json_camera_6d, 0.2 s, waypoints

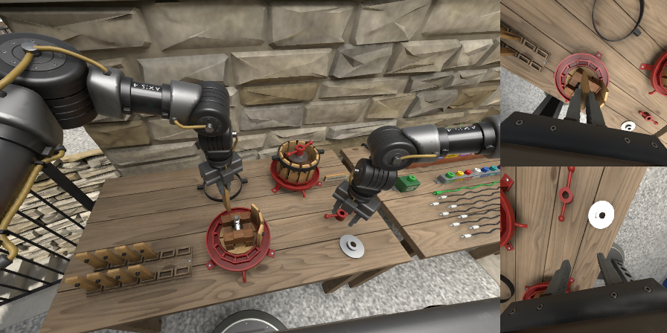R 306 163 621, -1 69 72, 65 55 -52, 50. L -80 70 591, -1 69 72, 84 -38 37, 11. Base. Camera 775, 0 -69 -73
{"right": {"position": [0.306, 0.163, 0.621], "rotation": [0.760, -0.467, 0.452, 0.650, 0.552, -0.522], "gripper": 0.050}, "left": {"position": [-0.080, 0.070, 0.591], "rotation": [-0.535, -0.613, 0.581, 0.845, -0.384, 0.372], "gripper": 0.011}, "base": [0.000, 0.000, 0.000]}

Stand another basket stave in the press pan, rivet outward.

{"right": {"position": [0.306, 0.162, 0.622], "rotation": [0.760, -0.467, 0.452, 0.650, 0.552, -0.523], "gripper": 0.050}, "left": {"position": [-0.020, 0.075, 0.669], "rotation": [-0.896, -0.326, 0.301, 0.443, -0.651, 0.616], "gripper": 0.000}, "base": [0.000, 0.000, 0.000]}
